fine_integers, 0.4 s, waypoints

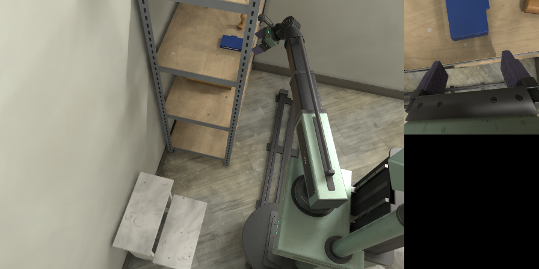R 372 -697 991, 69 0 -73, 0 -100 0, 94. Base. Camera 348 460 2129, 12 -47 -88, -97 -25 0
37221,-69662,99106,29173,26,11565,9354,0,0,0

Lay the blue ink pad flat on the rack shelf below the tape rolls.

32900,-69668,99365,29103,15,11741,9354,-2,3,-1
